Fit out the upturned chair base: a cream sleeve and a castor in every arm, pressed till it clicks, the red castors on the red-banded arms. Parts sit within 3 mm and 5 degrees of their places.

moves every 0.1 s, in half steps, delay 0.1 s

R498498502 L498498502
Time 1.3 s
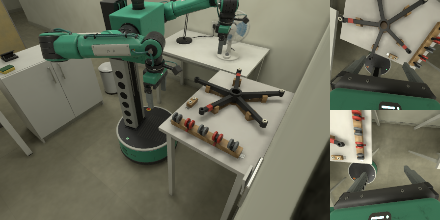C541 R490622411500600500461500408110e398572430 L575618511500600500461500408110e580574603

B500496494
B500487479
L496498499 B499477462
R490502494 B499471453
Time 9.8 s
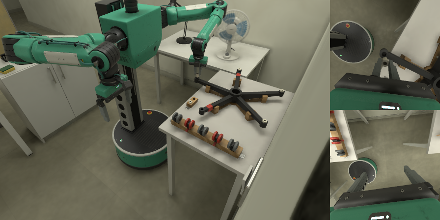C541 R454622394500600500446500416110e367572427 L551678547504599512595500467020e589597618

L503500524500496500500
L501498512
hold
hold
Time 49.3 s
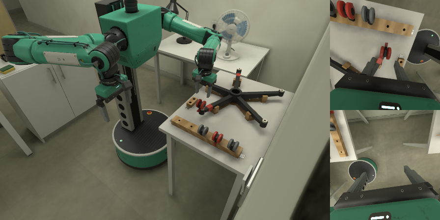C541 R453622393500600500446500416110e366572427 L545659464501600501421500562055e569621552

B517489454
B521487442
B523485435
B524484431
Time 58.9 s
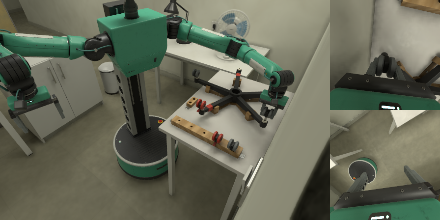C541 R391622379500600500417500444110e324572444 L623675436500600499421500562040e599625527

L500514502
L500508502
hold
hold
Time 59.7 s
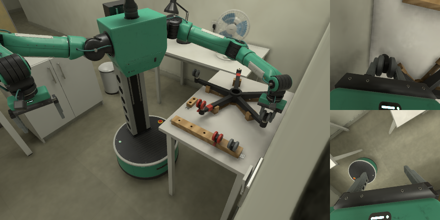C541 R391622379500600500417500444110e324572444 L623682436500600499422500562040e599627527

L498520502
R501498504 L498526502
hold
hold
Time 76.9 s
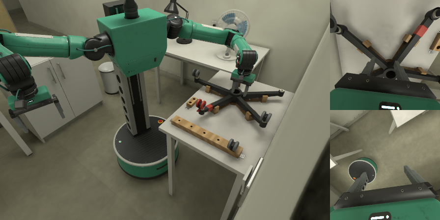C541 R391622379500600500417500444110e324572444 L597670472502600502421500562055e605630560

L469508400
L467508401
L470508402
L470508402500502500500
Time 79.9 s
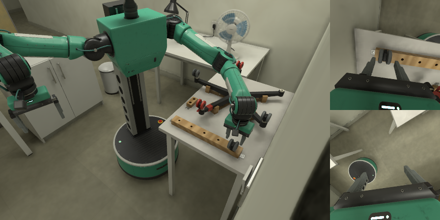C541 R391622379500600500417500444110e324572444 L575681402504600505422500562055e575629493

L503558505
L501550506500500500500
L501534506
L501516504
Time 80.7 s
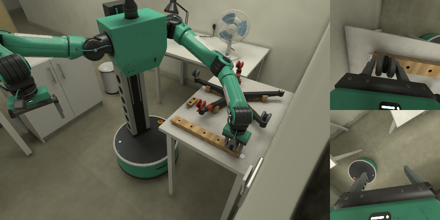C541 R391622379500600500417500444110e324572444 L576694403504600505421500561055e573635493

hold
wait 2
L500498502
hold
hold
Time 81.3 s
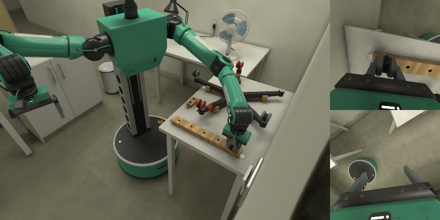C541 R391622379500600500417500444110e324572444 L576694403504600506421500561040e573635493

L498494502
L498486502
L498474500
L498462500
L498442500
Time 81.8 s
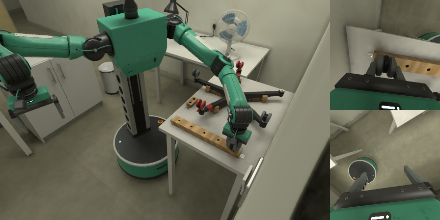C541 R391622379500600500417500444110e324572444 L576692403505600506421500561040e573634493

L503424503
L516408517
L529404530
L546416549
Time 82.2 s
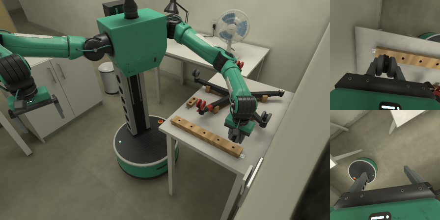C541 R391622379500600500417500444110e324572444 L577677404505600505421501561040e577627494

L560432564
L568446573498500502500
L572454574
L573462576
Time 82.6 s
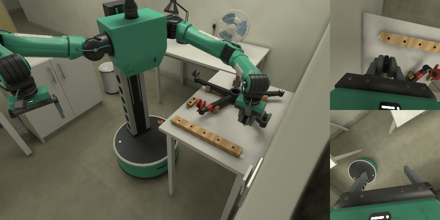C541 R391622379500600500417500444110e324572444 L589661416504600504421501561040e588622505

L573466578
L575476579498500502500
L578486581
L578494583
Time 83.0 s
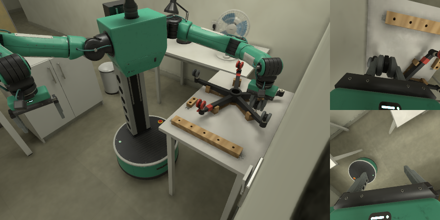C541 R391622379500600500417500444110e324572444 L607654434503600503421500561040e600620525

L578496583498500500500
L576500581
L576504581
L575512579500502502500
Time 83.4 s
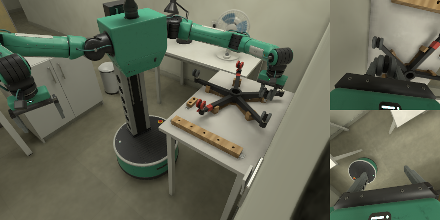C541 R391622379500600500417500444110e324572444 L624654451502600503421500562040e605619541

L575518579498502502500
L575522579498500500500
L575526577
L573530578498500500500
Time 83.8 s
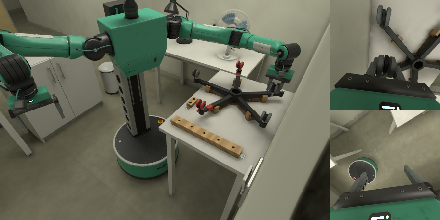C541 R391622379500600500417500444110e324572444 L638658466501600502422500562040e607620552

L573530578
L573530578
L573530576498500500500
L567528571
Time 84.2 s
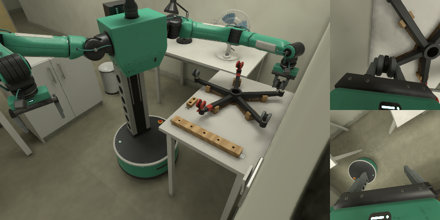C541 R391622379500600500417500444110e324572444 L654665483501600501422500562040e608620562

L562526564
L551520552
L538514543
L525508529
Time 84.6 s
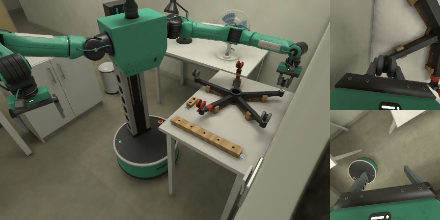C541 R391621379500600500417500444110e324572444 L669671497500600500422500562040e607621567

L514504517
L506500509
hold
hold
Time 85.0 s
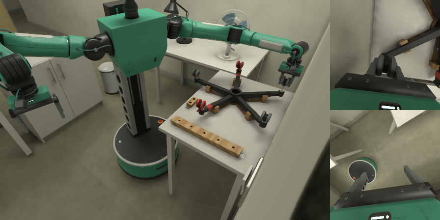C541 R391621379500600500417500444110e324572444 L672673500500600500422500562040e607621567

hold
hold
L498498500
L496498499
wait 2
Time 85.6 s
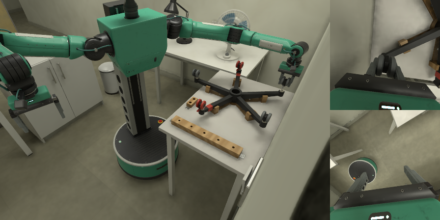C541 R391621379500600500417500444110e324572444 L672673500500600500422500562040e607621567

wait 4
L503500503
L506502507
L506506509
L504510509
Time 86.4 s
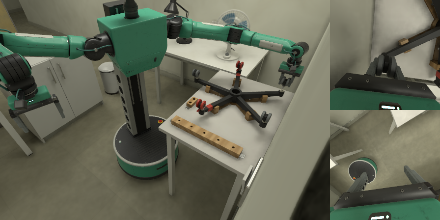C541 R391622379500600500417500444110e324572444 L673674501500600500422500562040e607621567

L501510506
L500510502
L498512500
L498514502
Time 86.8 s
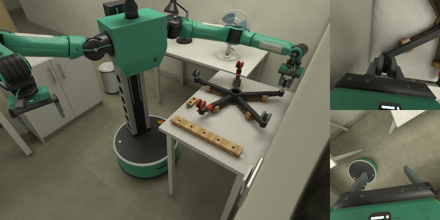C541 R391621379500600500417500444110e324572444 L674676501500600500422500562040e607622567

L498508502
hold
hold
L498510502
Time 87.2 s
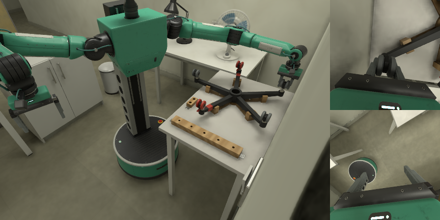C541 R391621379500600500417500444110e324572444 L674678502500600500422500562040e607622567

L498522502
L498528500
L500524500
L498520500
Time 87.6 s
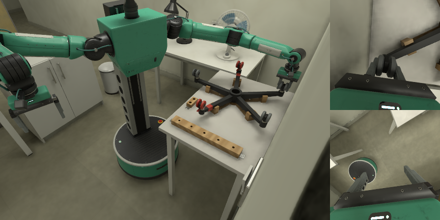C541 R391621379500600500417500444110e324572444 L674682502501600501422500562040e607624566

L498526500
hold
L498526500
hold
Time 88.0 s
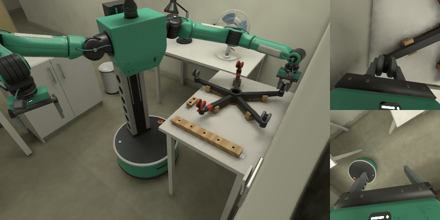C541 R391622379500600500417500444110e324572444 L674683502501600501422500562040e607624566

hold
L498512500
L498502500
L498496500
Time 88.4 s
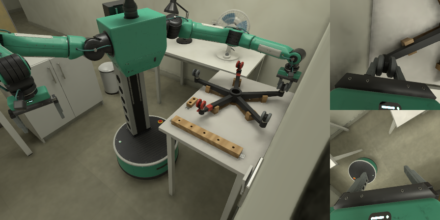C541 R391622379500600500417500444110e324572444 L674683502501600501422500562040e607624566

L498490500
hold
hold
L498492502498500502515
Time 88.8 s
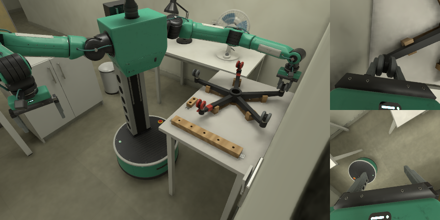C541 R391621379500600500417500444110e324572444 L674682502501600501422500562040e607624567

hold
hold
hold
L498498500
L498486500
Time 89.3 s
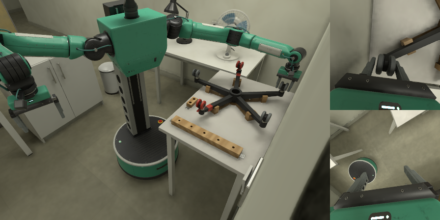C541 R391621379500600500417500444110e324572444 L674681502500600500422500562055e607624567

L498470500
L498446502
L497426503
L488418503
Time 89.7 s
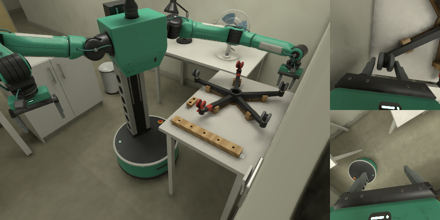C541 R391621379500600500417500444110e324572444 L674675501500600500422500562055e607621567

L476422503
L458436505
L442448507
L432460507
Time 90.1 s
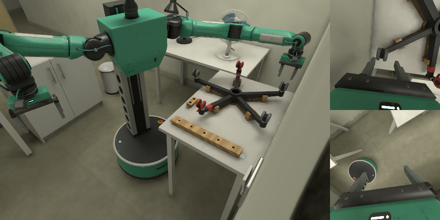C541 R391622379500600500417500444110e324572444 L667658502500600500422500562055e608616574

L430470506500500500500
L446480504
L466488504
hold
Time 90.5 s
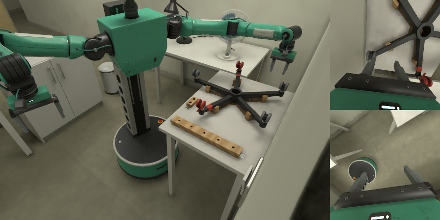C541 R391621379500600500417500444110e324572444 L655652503501600500422501562055e607615581

hold
L498500502
hold
hold
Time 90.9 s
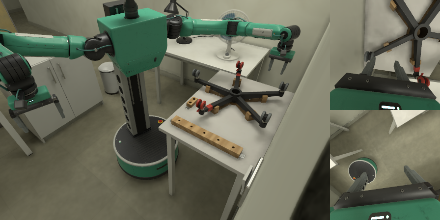C541 R391622379500600500417500444110e324572444 L654652503500600500422500562055e607615581

L498498500
L498498500
hold
hold
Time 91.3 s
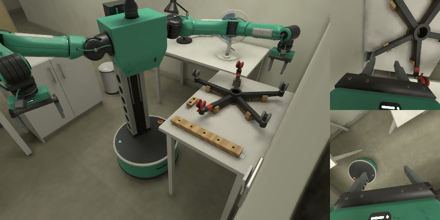C541 R391622379500600500417500444110e324572444 L654652503500600500422500562055e607615581

hold
hold
hold
hold
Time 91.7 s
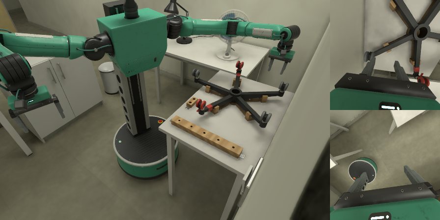C541 R391622379500600500417500444110e324572444 L654652503500600500422500562055e607615581

done
